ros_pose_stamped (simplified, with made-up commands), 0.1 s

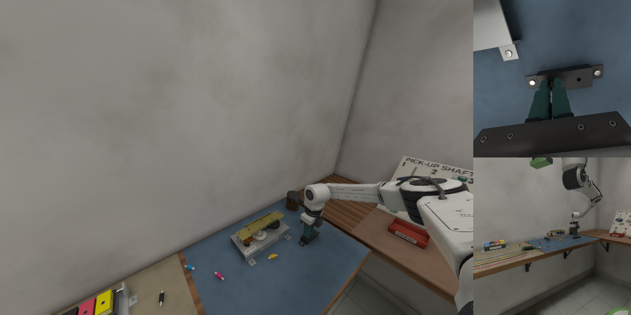R 518 -529 923, -1 0 -100, -37 -93 1, 9. Base. Camera 493 117 1531, 51 -78 -37, -84 -55 0
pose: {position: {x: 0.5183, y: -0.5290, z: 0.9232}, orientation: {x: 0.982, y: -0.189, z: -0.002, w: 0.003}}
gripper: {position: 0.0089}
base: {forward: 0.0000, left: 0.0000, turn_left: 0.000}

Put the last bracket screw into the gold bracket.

pose: {position: {x: 0.5211, y: -0.5262, z: 0.9429}, orientation: {x: 0.986, y: -0.167, z: 0.001, w: 0.000}}
gripper: {position: 0.0000}
